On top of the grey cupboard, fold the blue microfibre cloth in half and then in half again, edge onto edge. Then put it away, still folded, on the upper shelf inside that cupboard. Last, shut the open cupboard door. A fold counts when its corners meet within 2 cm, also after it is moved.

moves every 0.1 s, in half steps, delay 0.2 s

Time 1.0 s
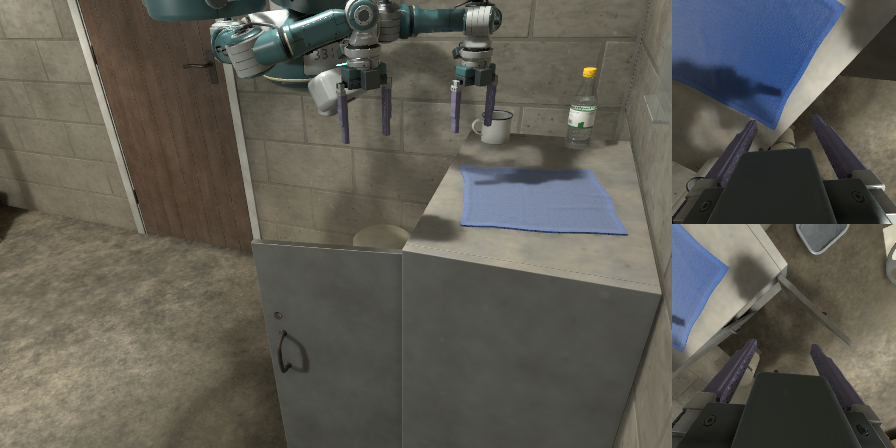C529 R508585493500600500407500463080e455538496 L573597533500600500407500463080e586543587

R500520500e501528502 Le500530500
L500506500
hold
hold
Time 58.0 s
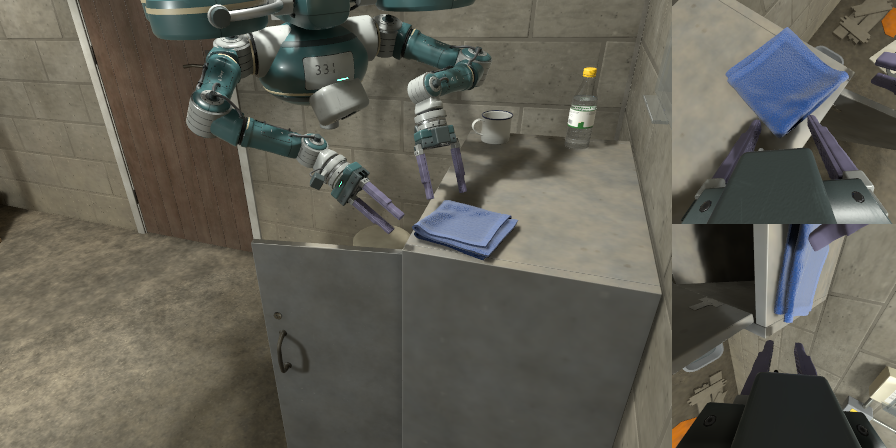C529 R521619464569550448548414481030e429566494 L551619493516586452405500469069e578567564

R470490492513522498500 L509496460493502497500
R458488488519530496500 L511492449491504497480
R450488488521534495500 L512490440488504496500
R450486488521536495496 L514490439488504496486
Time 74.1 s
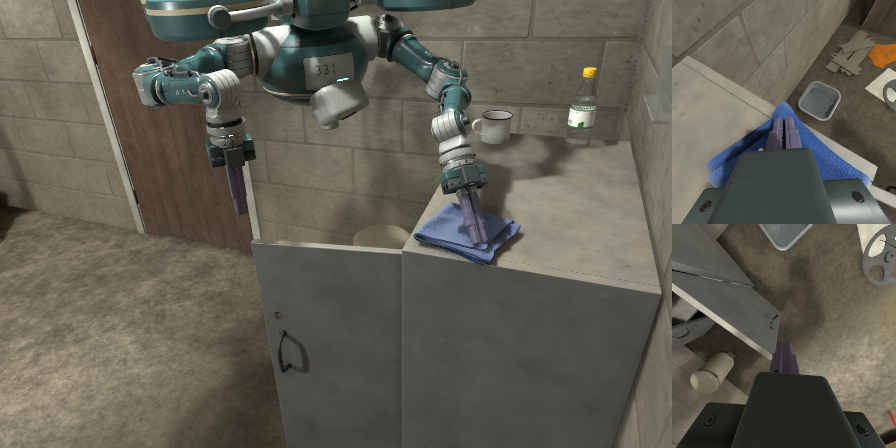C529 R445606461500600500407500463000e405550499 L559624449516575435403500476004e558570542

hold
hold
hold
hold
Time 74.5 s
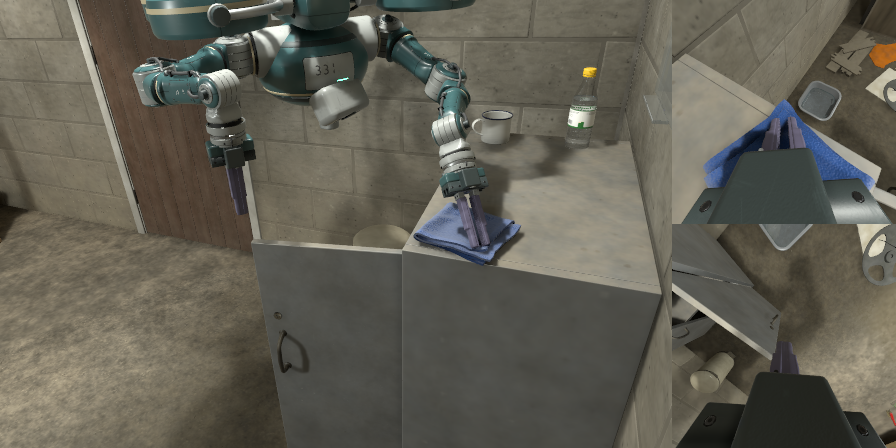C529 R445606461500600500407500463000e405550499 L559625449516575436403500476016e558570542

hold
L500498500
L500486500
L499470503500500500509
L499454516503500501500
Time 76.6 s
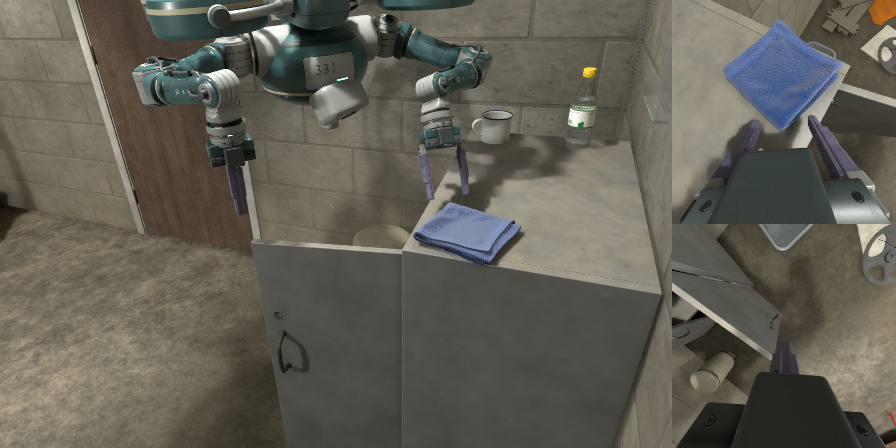C529 R445606461500600500407500463000e405550499 L552620492510587452402500480070e579566566

L502516489500502500500
L505528479498504501500
L505530479497506499500
L504526485
L501510494500504500500
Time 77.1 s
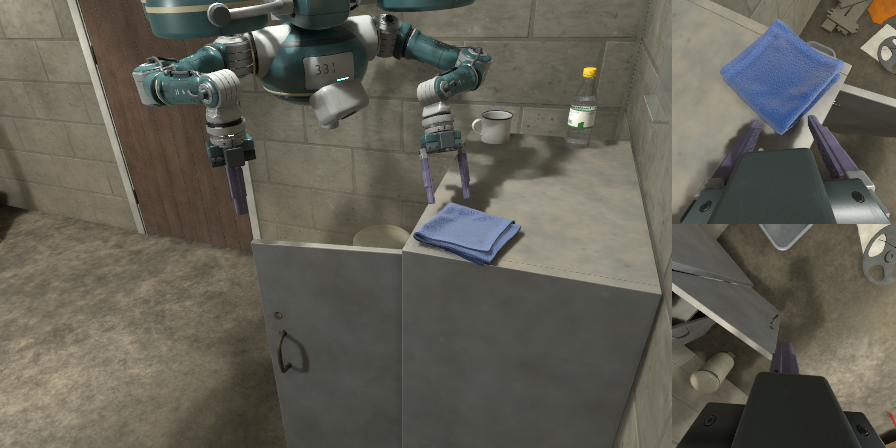C529 R445606461500600500407500463000e405550499 L553622490509587451402500481070e578568565

L501498497500502500500
hold
L500502500
hold
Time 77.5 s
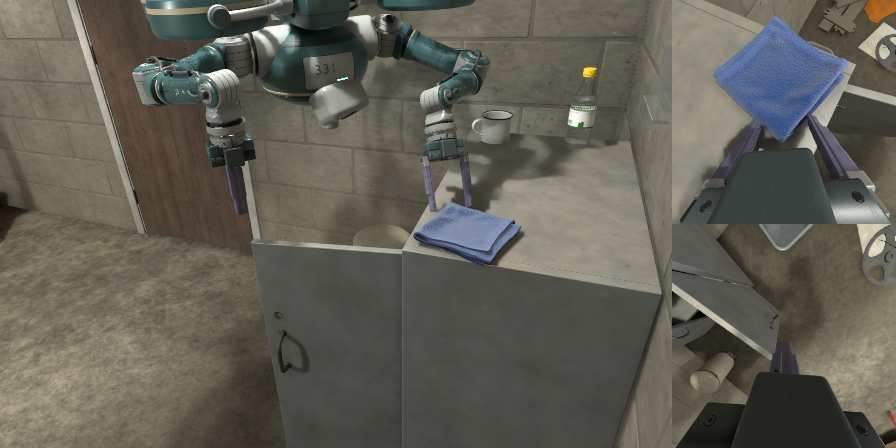C529 R445606461500600500407500463000e405550499 L553625488508587451401500484070e578569565

L500504500500500500460
L500502500500500500460
L500502500500500500460
hold
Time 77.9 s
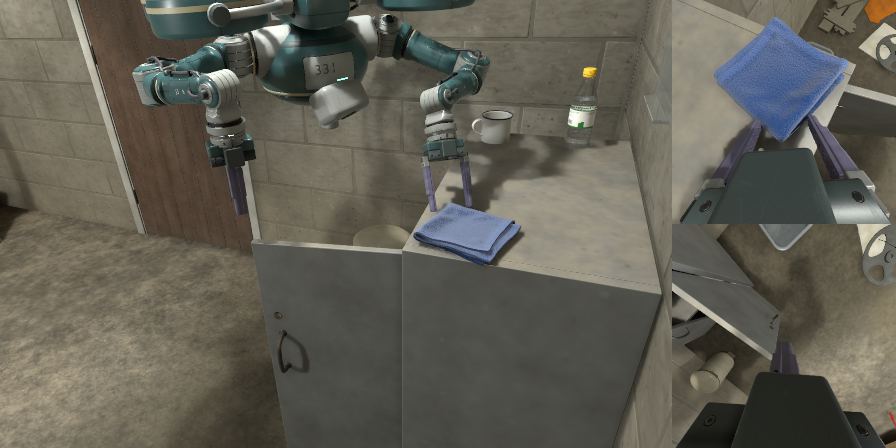C529 R445606461500600500407500463000e405550499 L553625488508587451401500484070e578569565

L500500500500500500460
L500500500500500500490
L500502500500500500490
L500504500500500500490
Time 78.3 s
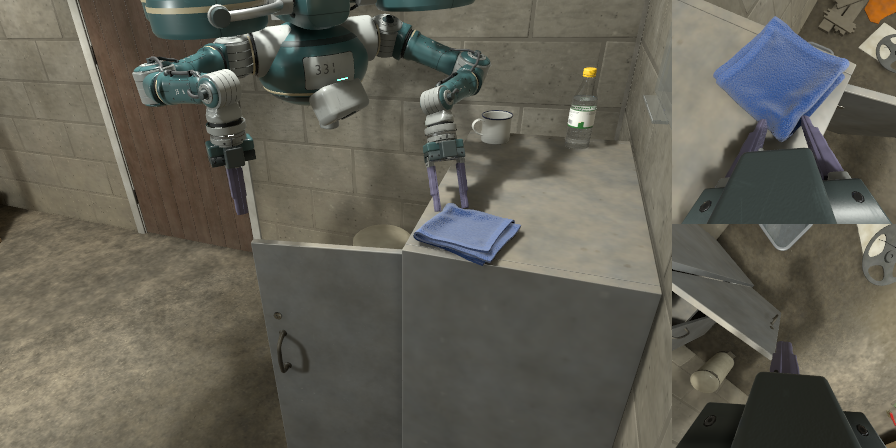C529 R445606461500600500407500463000e405550499 L553625488508587451401500484046e577569565

L500504500500500500490
L500504500500500500490
L500502500500500500491
L500502500500500500493
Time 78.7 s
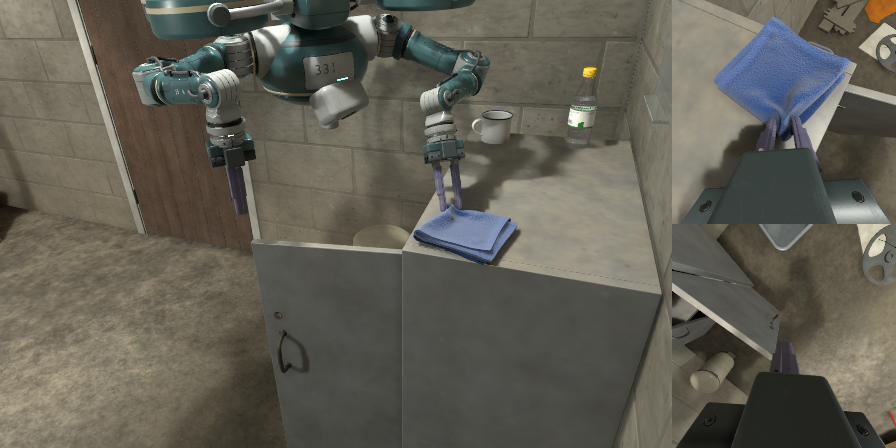C529 R445606461500600500407500463000e405550499 L553626488508586450401500484019e577569565

L500504500500500500495
L500504500500500500495
hold
L500502500
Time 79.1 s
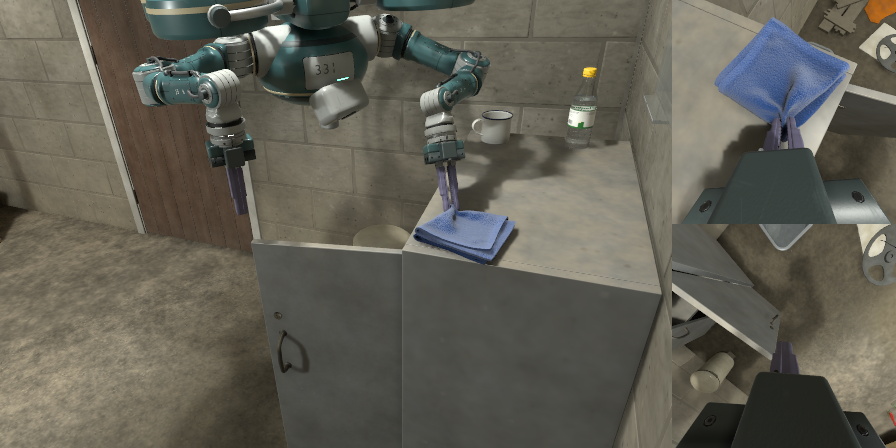C529 R445606461500600500407500463000e405550499 L553626488508586450401500484009e577569565

hold
L501504502
hold
L500504500
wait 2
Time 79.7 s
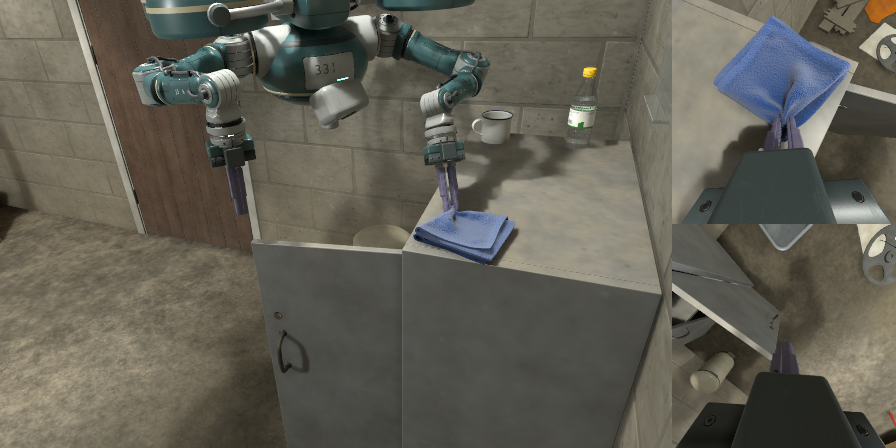C529 R445606461500600500407500463000e405550499 L553627488508586450401500484008e577570565

hold
L500504500
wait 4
L499486496
L500466490498500501500
L499434481496498501500
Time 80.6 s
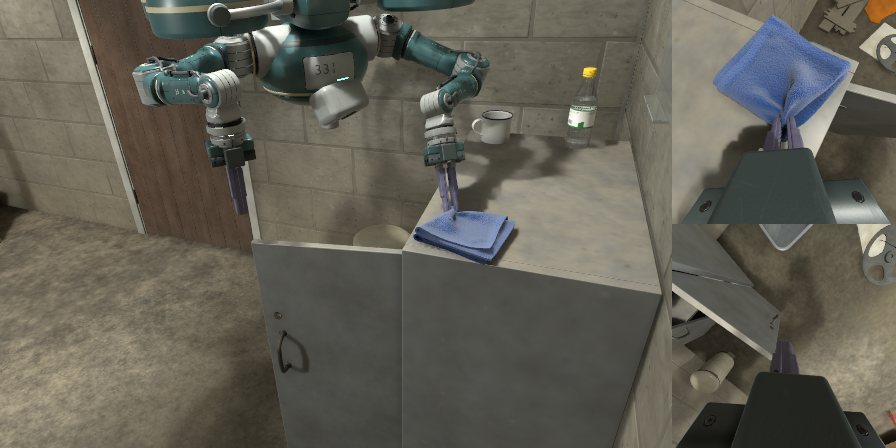C529 R445606461500600500407500463000e405550499 L553627488508586450401500484008e577570565

L492412478494492499500
L472402491494484499500
L451408507496474498500
L437416522496468498500
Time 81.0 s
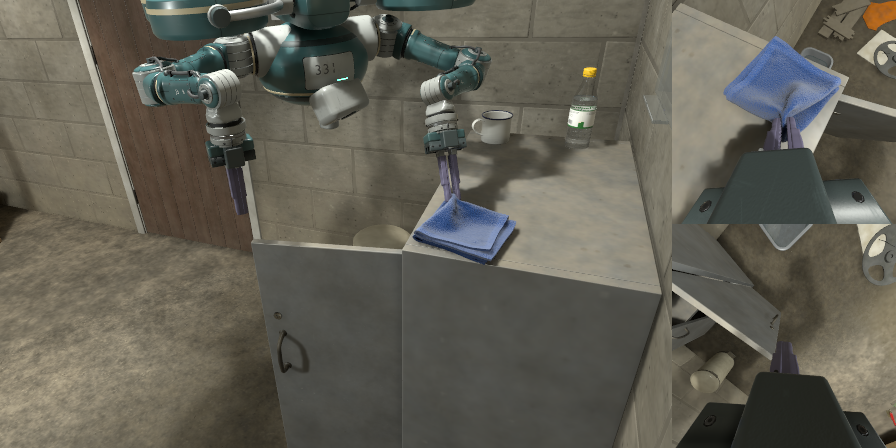C529 R445606461500600500407500463000e405550499 L553617485509585449402500482008e578566563

L429420527496464498500
L420438531497466499500e446466425
L413462533501468502500e439452426
L412498531504474502500e438452436
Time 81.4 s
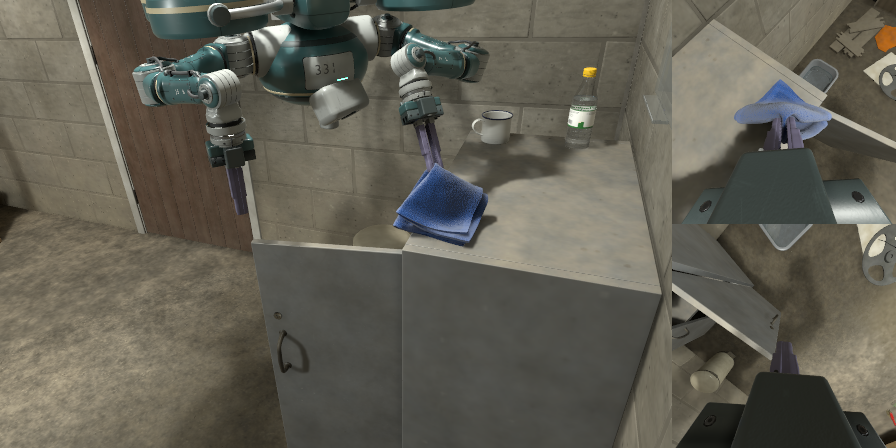C529 R445606461500600500407500463000e405550499 L542599488520584449407500464008e572562552

L418530530508480504500e443460449
L437566524510488508500e458476468
L456586518513494508500e473500482
L476582511511496509500e485518493
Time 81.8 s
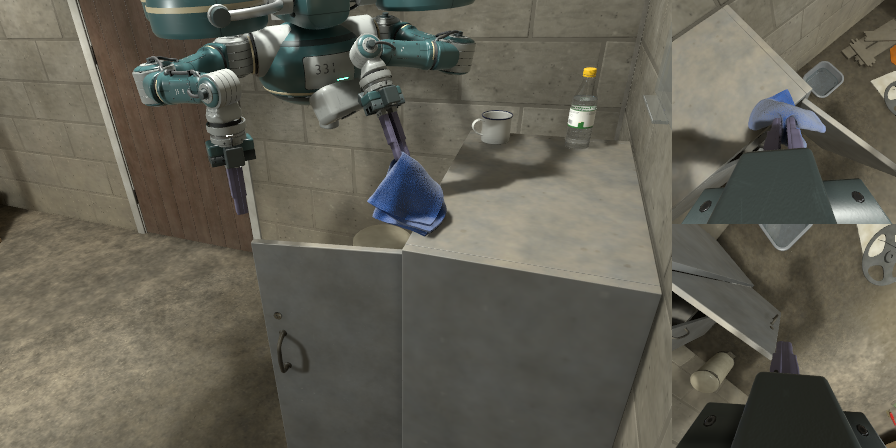C529 R445606461500600500407500463000e405550499 L525597494528584454415500448008e561553539

L486560507510498508500
L493534505
hold
hold
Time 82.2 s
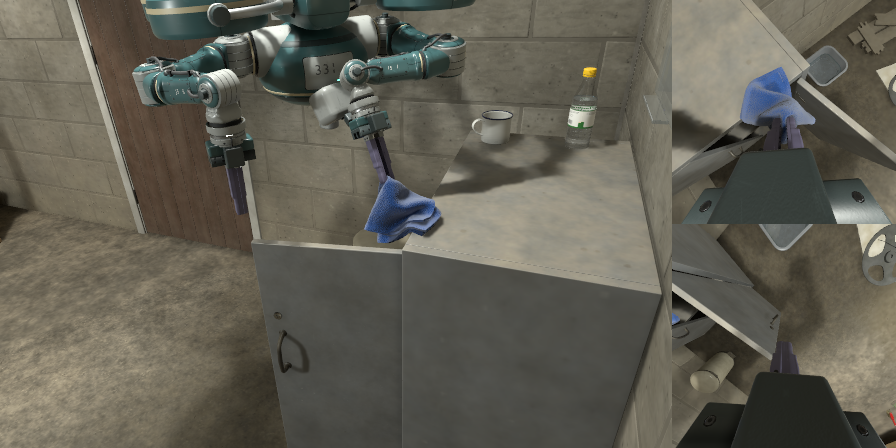C529 R445606461500600500407500463000e405550499 L519612496525589462416500445008e557555537

hold
hold
hold
hold
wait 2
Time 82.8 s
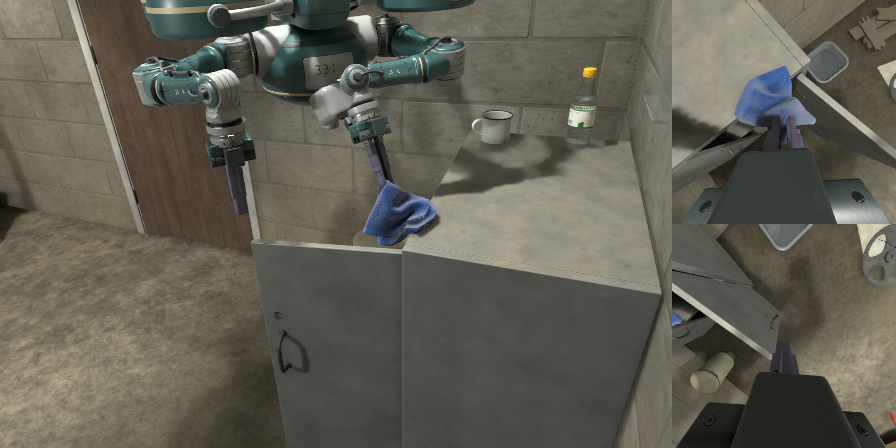C529 R445606461500600500407500463000e405550499 L519613497525589462416500445008e557556537

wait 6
L498500497
L492504491497502499500
L480508485497504499500e484520494
L467512477496506498500e472534491
L456514467496508498500e459548490
L450518459493510497500e447554490
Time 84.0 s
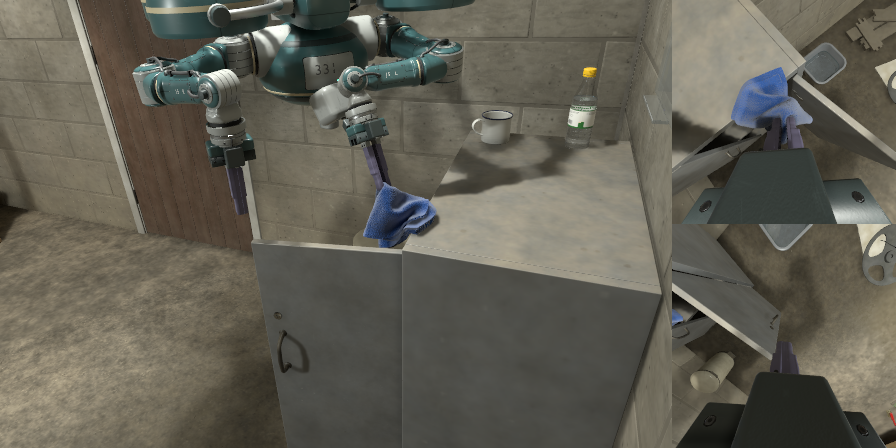C529 R445606461500600500407500463000e405550499 L517614495524589461415500447008e555557536

L448520456492508496500e441560495
L449522455491506497500e433568502
L458526456489500495500e433572512
L474530462489496495500e435574523
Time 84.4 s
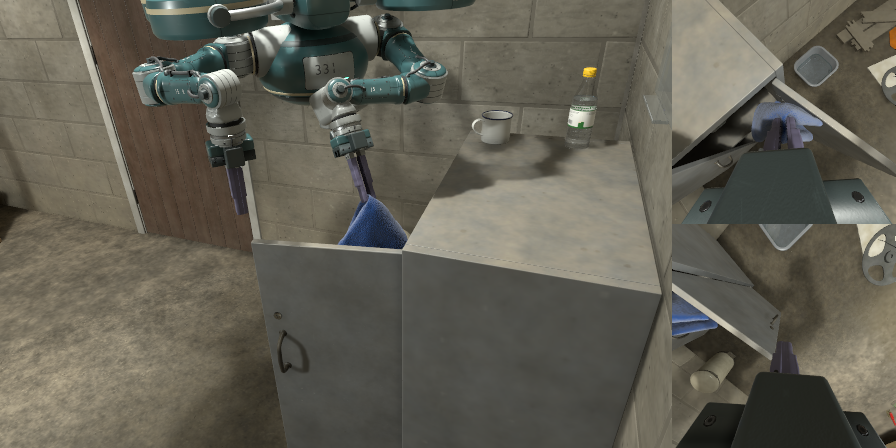C529 R445606461500600500407500463000e405550499 L507618487524587457413500452008e545567535

L490536471488492494500e441574534
L506542481488488494500e450574544
L520550494488484494500e456572552
L532556507491482494500e464570561
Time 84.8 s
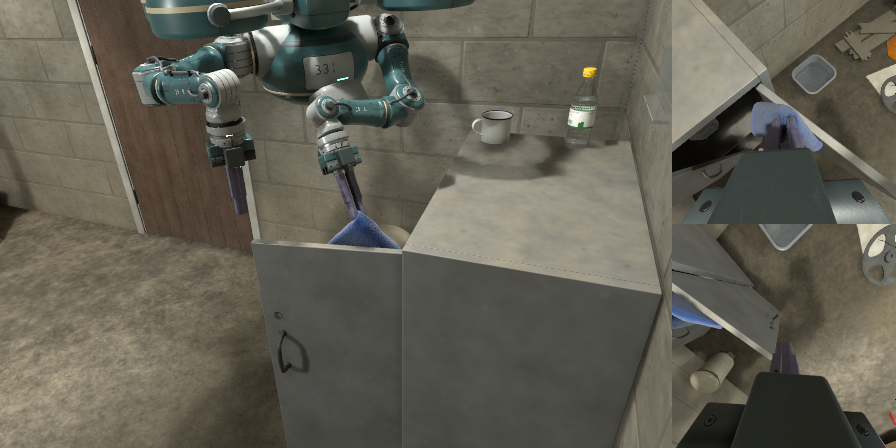C529 R445606461500600500407500463000e405550499 L503624480528583453414500449008e533581538

L538558520491482494500e471566567
L539558529491482494500e474560571
L541558538491484494500e476552575
L538554542494486495500e481544574
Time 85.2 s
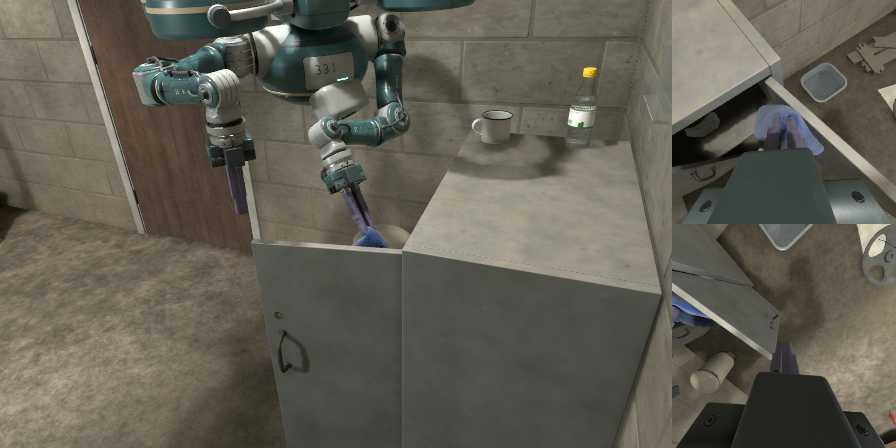C529 R445606461500600500407500463000e405550499 L508635482536580452420500440008e525594549

L536550545495488496500e484536572
L531544544497490495500e485530566
L527538542497492495500e486522561
L522534538497494495500e488516552
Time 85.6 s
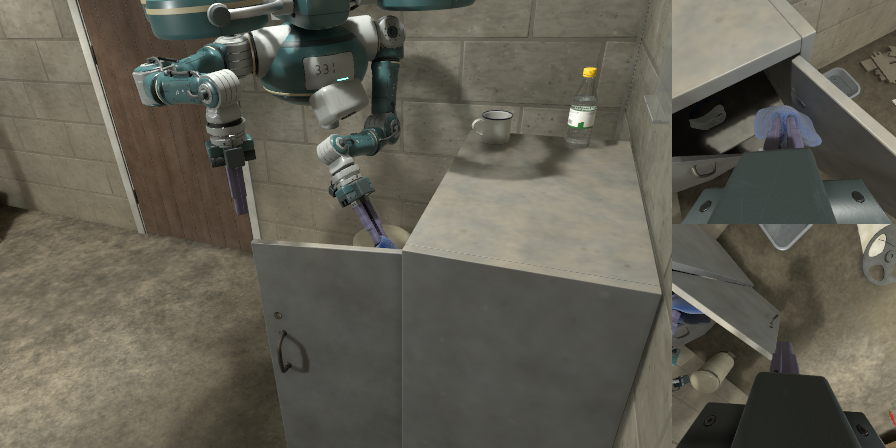C529 R445606461500600500407500463000e405550499 L516645490543577452426499433008e521603563

L516526533496494498500e492510545
L511518526e496508532
L507510517e496504519
L505506507
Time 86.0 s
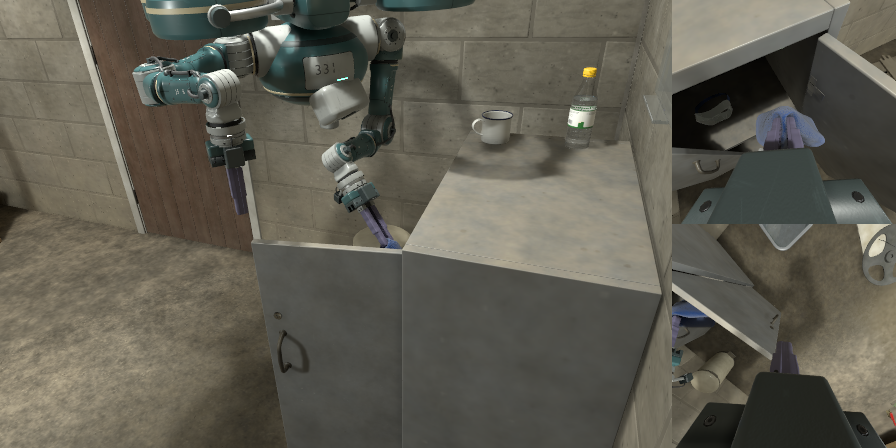C529 R445606461500600500407500463000e405550499 L519652497546575452428500430008e519607574

hold
L500500500
hold
hold
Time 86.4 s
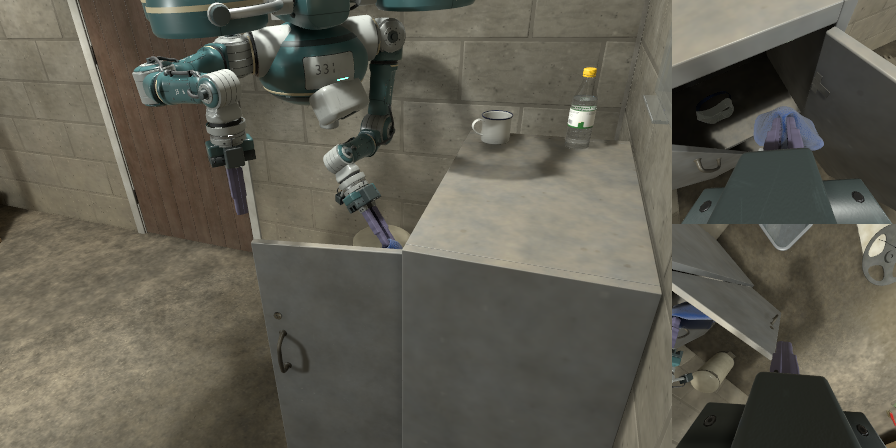C529 R445606461500600500407500463000e405550499 L520653499547574452429500430008e519607576

hold
hold
R500504500 L500504500
R500510500e500510500 L500512500e497512499
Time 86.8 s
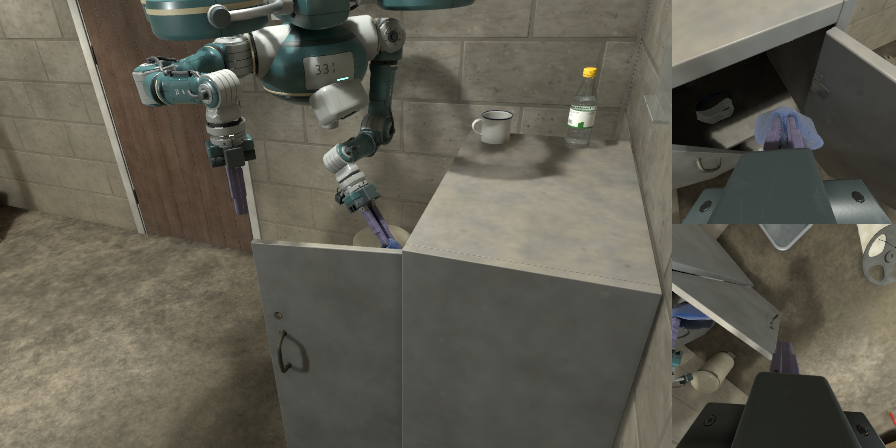C529 R445606461500600500407500463000e405550499 L520653499546575452429500430008e519607576

R500522500e500522500 L500522500e497524499
R500534500e500536500 L500532500e499538498
R500544500e500544500 L500542500e499544498
R500554500e500550500 L500552500e499548498
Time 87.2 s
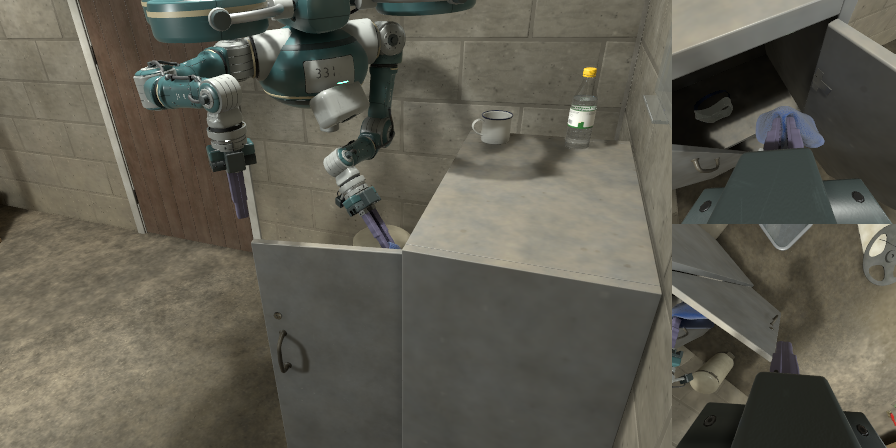C529 R445609461500600500407500463000e405552499 L520656499547575452429500430008e519609576

R500558500e500552500 L500558500e499548498
R500556500e500552500 L500556500e499546498
R500550500e500548500 L500550500e499544498
R500544500e500544500 L500544500e500544500
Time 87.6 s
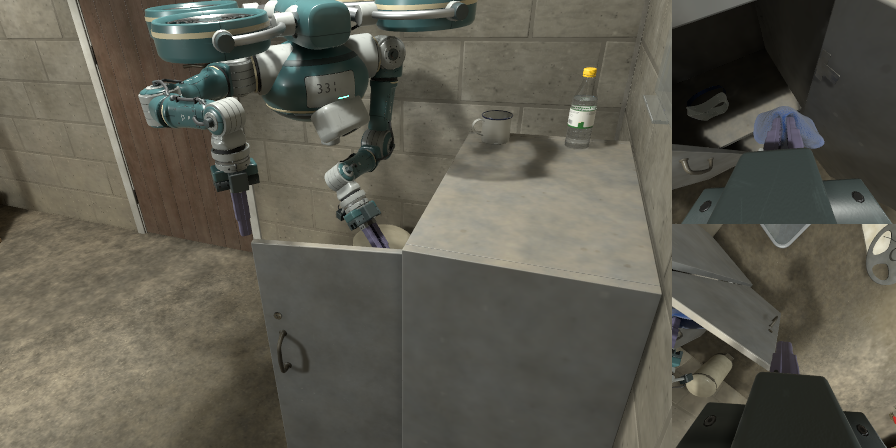C529 R445620461500600500407500463000e405561499 L520666499547574452429500430008e519618576

R500544500e500544500 L500544500e500544500
R500542500e500542500 L500542500e500544500
R500542500e500544500 L500542500e499546498
R500544500e500546500 L500544500e497548499
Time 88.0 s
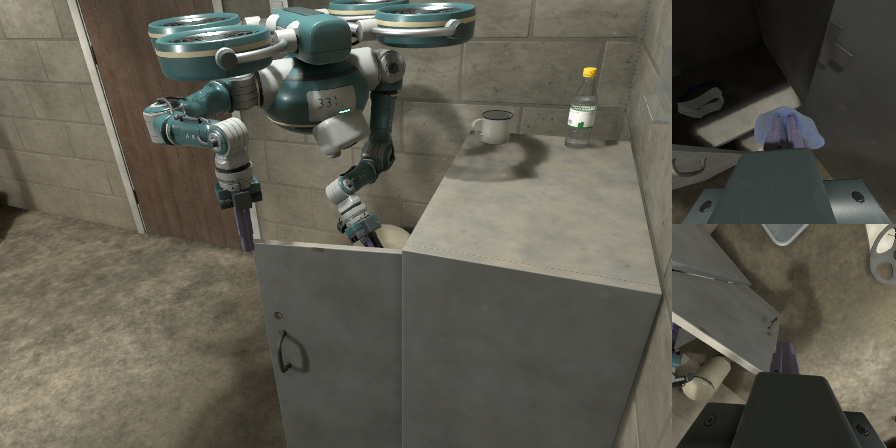C529 R445629461500600500407500463000e405570499 L520675499546575452429500430008e519627576

R500548500e500548500 L500548500e498548501
R500550500e500548500 L500550500e500546500
R500546500e500546500 L501546502e500546500
R500544500e500546500 L502544499e500546500
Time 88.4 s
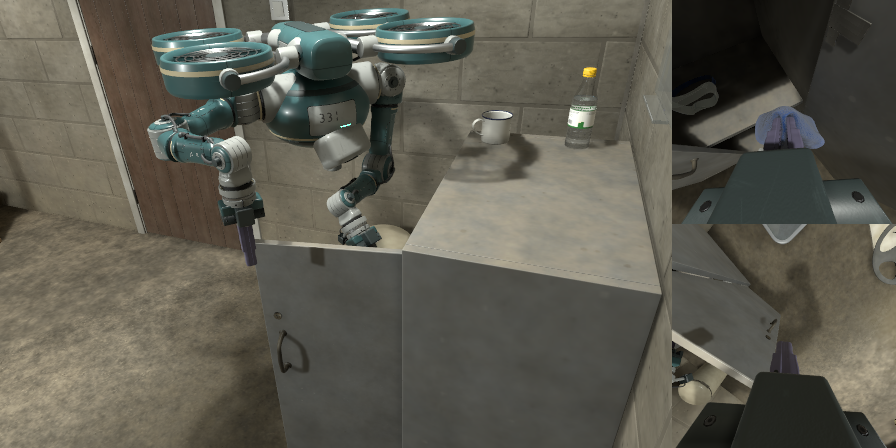C529 R445638461500600500407500463000e405579499 L520684499546575452429500430008e519636576

R500544500e500546500 L500544500e500546500
R500546500e500546500 L500546500e499546498
R500546500e500546500 L500546500e500546500
R500546500e500546500 L500546500e500546500
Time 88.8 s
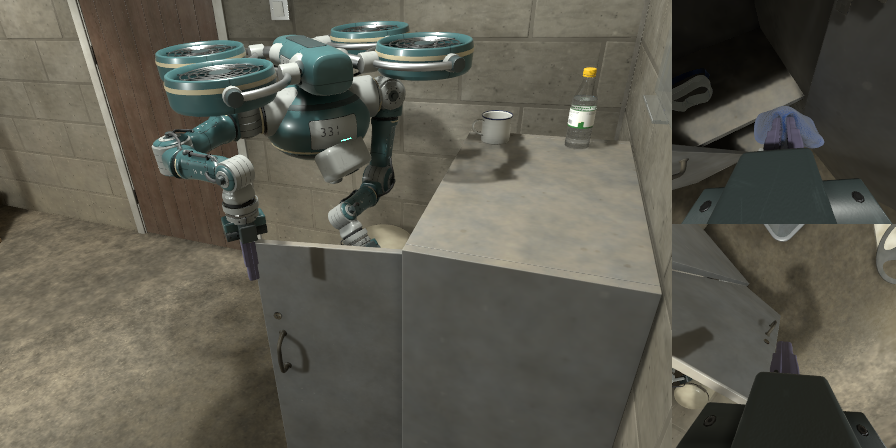C529 R445646461500600500407500463000e405588499 L520693499546575452429500430008e519645576

R500544500e500544500 L500542500e500546500
R500546500e500546500 L500544500e498546501
R500544500e502546499 L500544500e498546501
R500538500e502544499 L500540500e500546500
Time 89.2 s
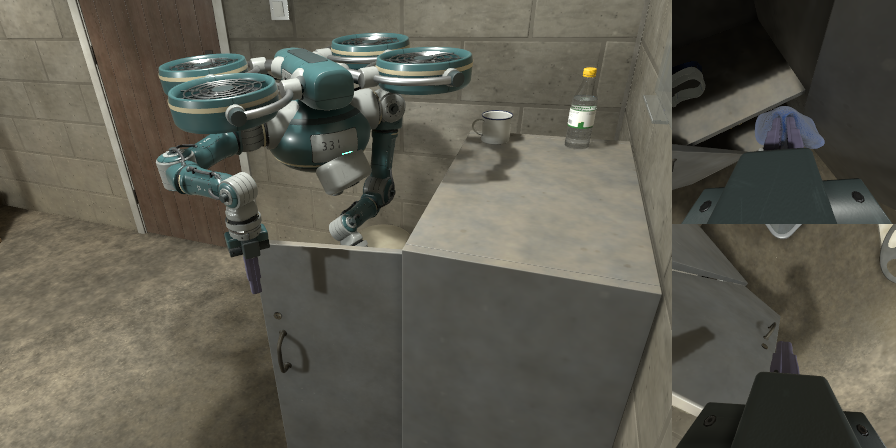C529 R445655461500600500407500463000e405597499 L520702499546575452429500430008e519653576

R500528500e502536499 L500528500e500542500
R502516499e502522499 L500516500e500526500
L500506500
R500502500
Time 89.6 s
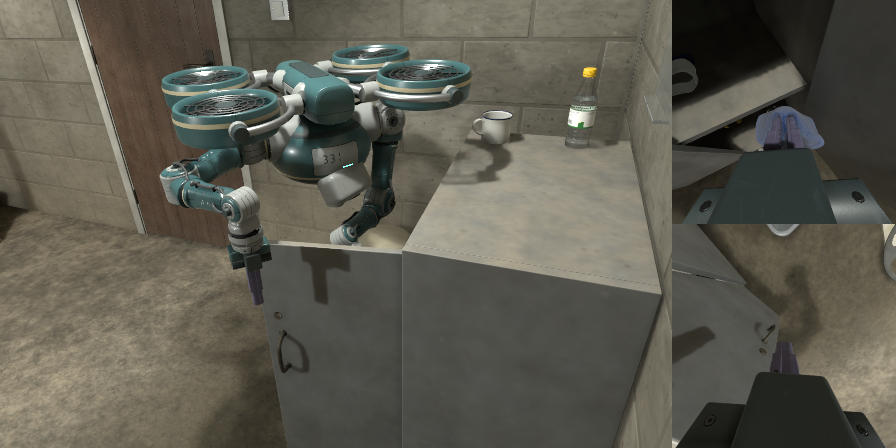C529 R445662461500600500407500463000e405606499 L520708499546575452429500430008e519662576

hold
hold
hold
hold
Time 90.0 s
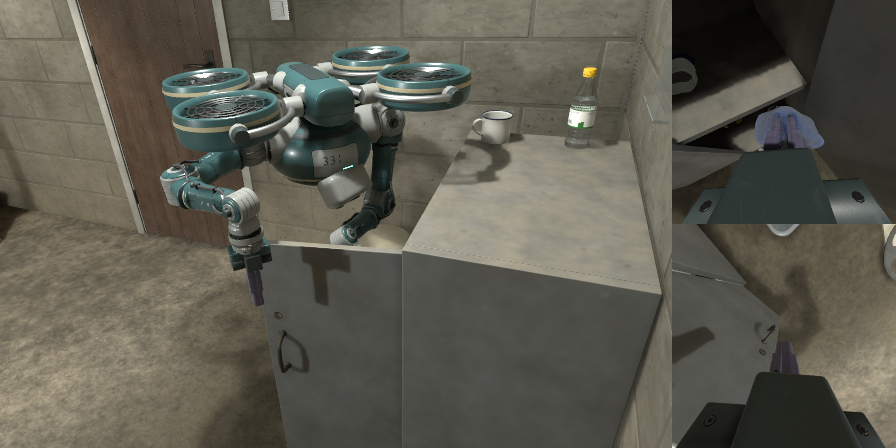C529 R445662461500600500407500463000e405607499 L520709499546575452429500430008e519664576

hold
hold
hold
hold
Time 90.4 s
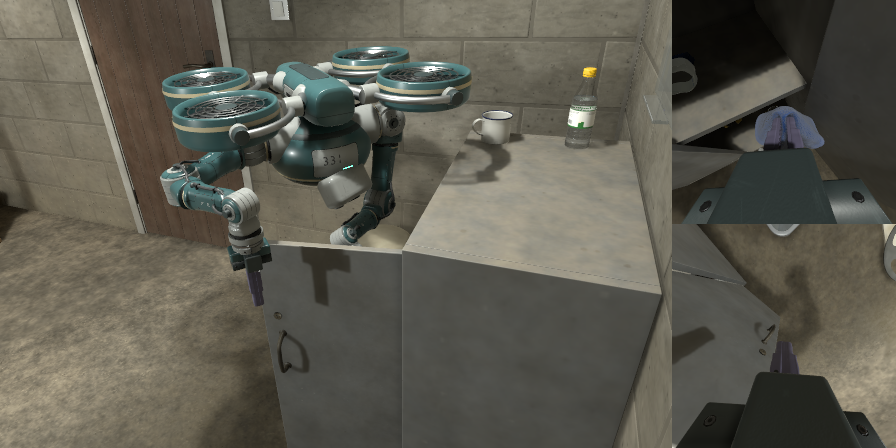C529 R445662461500600500407500463000e405607499 L520709499546575452429500430008e519664576

hold
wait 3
L513484501497498495500
L526462502492498491500
L546430503486498483500
